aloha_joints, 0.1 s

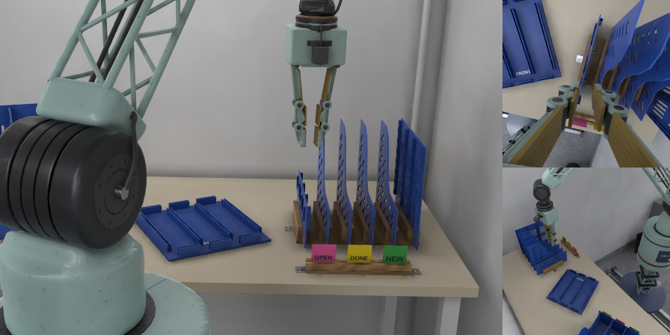R joints 81 39 93 -1 48 -33, 151 -806 244, -1 2 -100, -75 -66 -1, 24. Torso joints 219. Base. Camera -585 537 693, 52 -79 -33, -83 -56 3
[1.419, 0.688, 1.632, -0.010, 0.844, -0.568, 0.13, 0.219, 0.000, 0.000, 0.000]

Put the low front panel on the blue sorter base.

[1.403, 0.727, 1.608, 0.007, 0.805, -0.459, 0.09, 0.219, 0.000, 0.000, 0.000]
